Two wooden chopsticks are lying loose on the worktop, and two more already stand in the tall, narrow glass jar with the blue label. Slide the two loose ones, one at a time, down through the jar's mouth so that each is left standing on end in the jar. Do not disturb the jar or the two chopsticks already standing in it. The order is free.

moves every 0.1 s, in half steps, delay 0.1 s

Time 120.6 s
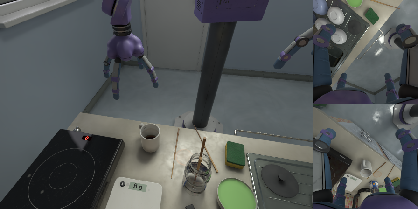C543 R471593388500600500594500466196t500390679i609500679m500609679r391500679 L604554335500600500406500534196t500610679i610500679m500390679r390500679

hold
Ri503500499r497500499
Ri513500494r487500494
Ri523500489r477500489
Ri526500486r474500486
Ri522500486r478500486
Ri515500488r485500488
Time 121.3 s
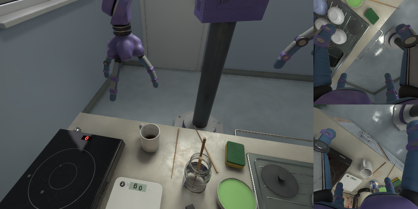C543 R471593388500600500594500466196t500390679i637500665m500609679r363500665 L604554335500600500406500534196t500610679i610500679m500390679r390500679

Ri509500492r491500492
hold
Rt500501500m500499500
R511508500500498496500t500512500m500488500
R525518502498492488500
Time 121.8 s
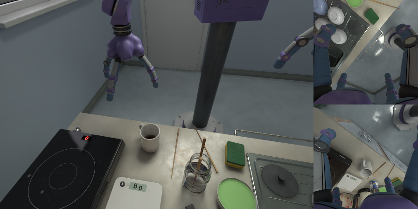C543 R472593388501600500594499466193t500394679i646500657m500606679r354500657 L604554335500600500406500534196t500610679i610500679m500390679r390500679

R543532505495486481500t500511500m500489500
R560542506491482475500t500506499m500490499
R579548508488480467500t500505500m500489500
R597552507485478459500t500505500m500489500
R610550508480478455500t500507500m500488500
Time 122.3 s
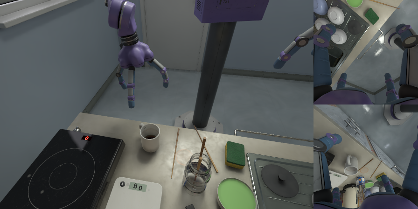C543 R490604389527596494595473483160t500407679i646500657m500587679r354500657 L604554335500600500406500534196t500610679i610500679m500390679r390500679

R614544507475480452500t500508500m500489500
R608534507474484454500t500508500m500489500
R589524505478490460500t500508500m500488500
R576518504481492468500t500508500m500488500
R567516507482494471500t500508500m500488500
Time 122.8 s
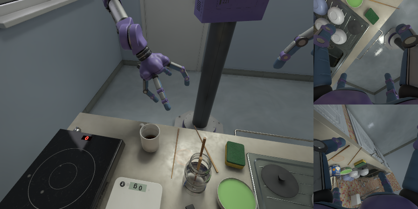C543 R517612390560578482580440504130t500420679i646500657m500570679r354500657 L604554335500600500406500534196t500610679i610500679m500390679r390500679

R560516508482498471500t500508500m500488500
R554514510481502472500t500508500m500488500
R550512510483504473500t500511500m500488500
R549508508481508472500t500512500m500487500
R551504502476512470500t500512500m500487497
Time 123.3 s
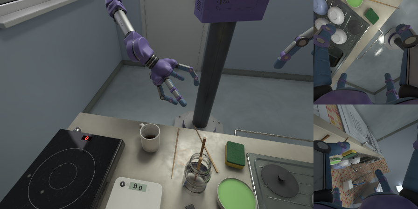C543 R532614392577556470562423515098t500435679i646500657m500552679r354500657 L604554335500600500406500534196t500610679i610500679m500390679r390500679

R548496494469518471500t500512500m500487491
R541484480464524472500t500512500m500488488
R525476467464532476500t500512499m500488487
R511468455464540483500t500512494m500489492
R499472452469546491500t500512490m500489496
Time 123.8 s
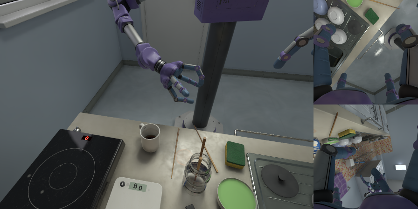C543 R540608385575525439550418527059t500454677i646500657m500532664r354500657 L604554335500600500406500534196t500610679i610500679m500390679r390500679

R492480453477548499500t500511488m500493498
R487488460483548504500t500512489m500494499
R482488466488542503500t500510494m500495500
R479484474490538502500t500508497
R475484476492534503500t500505499
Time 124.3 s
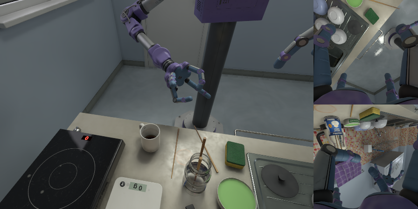C543 R536604374545515412560422518032t500472663i646500657m500523663r354500657 L604554335500600500406500534196t500610679i610500679m500390679r390500679

R467486480494538508500t500504500
R458492480497542516500t500504500
R462504486503538523500t500501500m500499499
R472518495510528528500t500503498i497500503m500495497r503500503
R481532503517518531500t500502500i501500500m500500499r499500500
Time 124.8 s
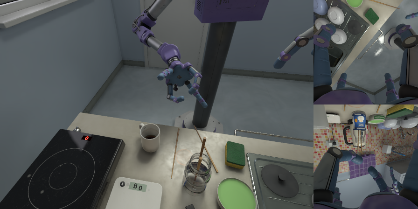C543 R526604370513519403575434497025t500476663i646500658m500521662r354500658 L604554335500600500406500534196t500610679i610500679m500390679r390500679

R485542509523514532500m500501500
R492550514532510533500i501500499r499500499
R497558516537504535500m500501501
R493572510542500535500
R488582497544498534500
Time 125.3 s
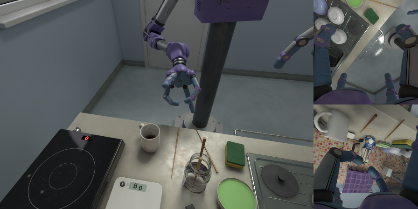C543 R523619373497547412590463477024t500478663i646500658m500522663r354500658 L604554335500600500406500534196t500610679i610500679m500390679r390500679

R485584479548496531500
R486580461547494527500
R492568457543492521500
R501554461537492516500
R506536470529492513500
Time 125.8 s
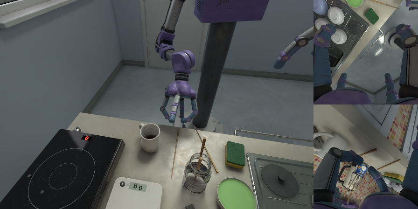C543 R520639366488575435597494475024t500478663i646500657m500522663r354500657 L604554335500600500406500534196t500610679i610500679m500390679r390500679

R507524479523492508500
R505512489
R502502496504498502500
R500500500
hold
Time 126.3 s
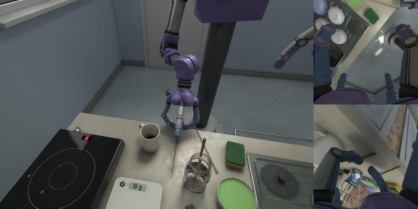C543 R521643363488581443598500479024t500478663i646500657m500522663r354500657 L604554335500600500406500534196t500610679i610500679m500390679r390500679

hold
R500516500
R500530500
R499536502
R499532502
R500526500
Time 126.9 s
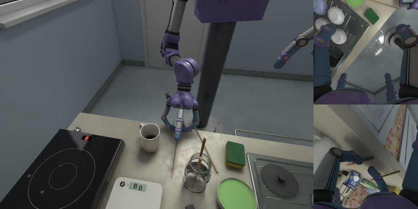C543 R521649363488581443598500479024t500478663i646500657m500522663r354500657 L604554335500600500406500534196t500610679i610500679m500390679r390500679

R500518500
R500510500
hold
R499510502
Rm501501501
hold
R499508502t500504501m501496501
R499504502
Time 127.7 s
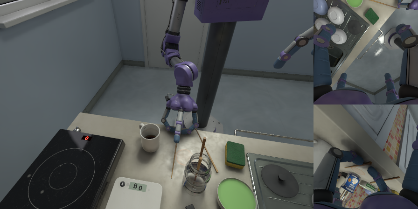C543 R521651363488581443598500479022t500479662i646500657m499521662r354500657 L604554335500600500406500534196t500610679i610500679m500390679r390500679

hold
R500504500t500504501m501495500
Rt500504501m501495500
Rt500504500m501495500
Rt500504500m501495500
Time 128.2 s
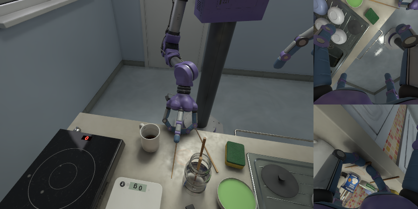C543 R521651363488581443598500479006t500487662i646500657m499513662r354500657 L604554335500600500406500534196t500610679i610500679m500390679r390500679

Rt500504501m501495501
Rt500504501m501496501
Rt500499501m501500500
Rt500502498i498500502m501496496r502500502
Ri495500504r505500504
Rt500503499i494500505m501494497r506500505
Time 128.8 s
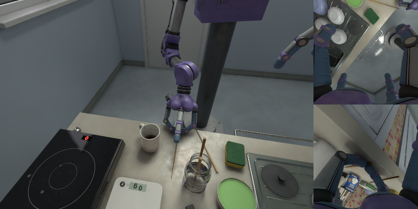C543 R521651363488581443598500479000t500490662i644500659m499510662r356500659 L604554335500600500406500534196t500610679i610500679m500390679r390500679

Rt500503498i494500505r506500505
Rt500504498i494500505m501493496r506500505
R498502499
R500492500t500505496i495500504m501492494r505500504
R502478496501502498500
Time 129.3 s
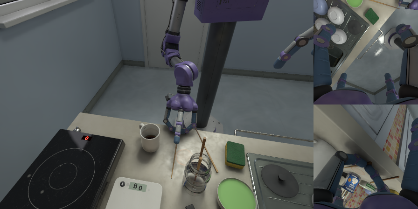C543 R521650363488581443598500479000t500490662i636500665m499510663r363500665 L604554335500600500406500534196t500610679i610500679m500390679r390500679

R507458490499510493500t500506496i496500503m501490493r504500503
R511442485497520486500t500507495i496500503m501489492r504500503
R518426479493534475500i494500504r506500504
R521414470490544467500t500508494i494500504m501488490r506500504
R523400462487554460500m501487490
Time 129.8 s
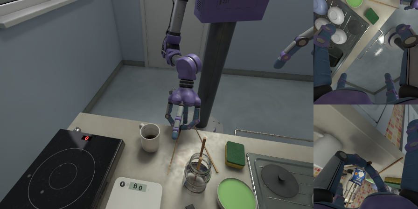C543 R524636359488581442591486462000t500490663i630500670m499510663r370500670 L604554335500600500406500534196t500610679i610500679m500390679r390500679

R522390457485560453500t500509493i497500502m501486489r503500502
R520384454483564447500m501485488
R517384451483564447500t500509492
R513384449482562445500t500510492i501500499m500484487r499500499
R510382450480562444500i501500499m500483486r499500499
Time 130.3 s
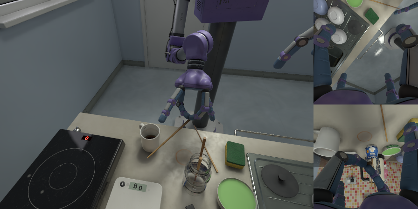C543 R529607347490577437543446428000t500490663i626500673m499510663r374500673 L604554335500600500406500534196t500610679i610500679m500390679r390500679

R506384450481560442500t500511491i500500499r500500499
R505384448482558440500i497500501m501482485r503500501
R501384446480556439500t500512490i495500502m501481484r505500502
R499384445480556439500i493500503m501480483r507500503
R497384445484554436500t500513489i493500503r507500503
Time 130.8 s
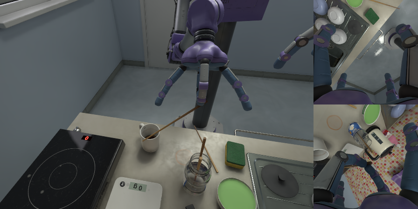C543 R530576333493569428469430435000t500490663i623500673m499510663r377500673 L604554335500600500406500534196t500610679i610500679m500390679r390500679

R496384442484552435500
R494386439482552434500
R494390439484550435500i498500502m500479482r502500502
R494398437487546438500
R498412438487542443500
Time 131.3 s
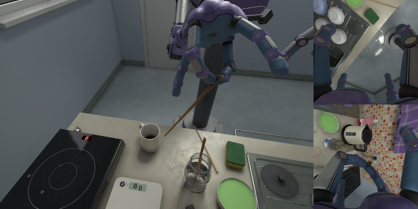C543 R529546317497562422412461473000t500490663i617500676m499510663r383500676 L604554335500600500406500534196t500610679i610500679m500390679r390500679

R503430442491534450500
R506448446493528460500
R509468454495522472500
R513486464497514481500
R509502480498506490500
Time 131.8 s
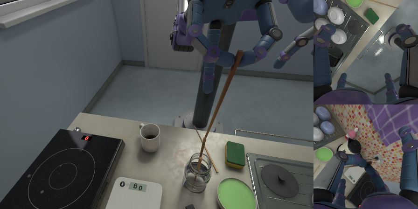C543 R530531303498559419400497500000t500490663i616500677m499510663r384500677 L604554335500600500406500534196t500610679i610500679m500390679r390500679

R503516493
R500520500t500511490i499500500m500482484r501500500
R500518500t500508494m500487490
R500516500t500506495i499500500m500490492r501500500
R500512500
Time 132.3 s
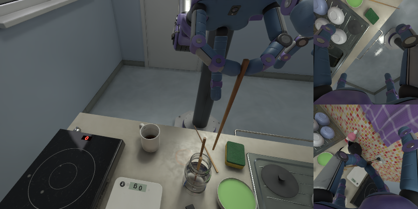C543 R531535301498558419400499502000t500490663i615500677m499509663r385500677 L604554335500600500406500534196t500610679i610500679m500390679r390500679

R500508500500502500500
hold
hold
hold
R495498511
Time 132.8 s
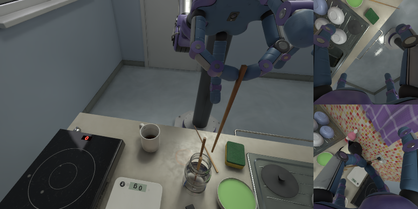C543 R531536301498558419400499502000t500490663i615500677m499509663r385500677 L604554335500600500406500534196t500610679i610500679m500390679r390500679

R491496522
R488494528
R489494526499500502500
R493502517
R498508506
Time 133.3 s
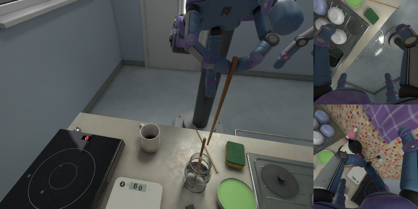C543 R529534307497558418400498503000t500490663i615500677m499509663r385500677 L604554335500600500406500534196t500610679i610500679m500390679r390500679

hold
R501502498
hold
R500500500
hold
R500508500
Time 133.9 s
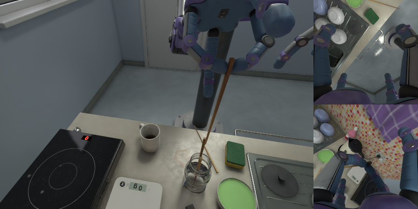C543 R528536307497558418400498502000t500490663i615500677m499509663r385500677 L604554335500600500406500534196t500610679i610500679m500390679r390500679

R500522500
R500536500
R500548500
R498562499
R500576500
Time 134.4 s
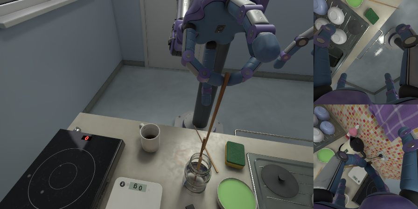C543 R528546307497558419400498503000t500490663i615500677m499509663r385500677 L604554335500600500406500534196t500610679i610500679m500390679r390500679

R500584500
R498590499
R492592499499500497500
R486594498
R482592497502500496500
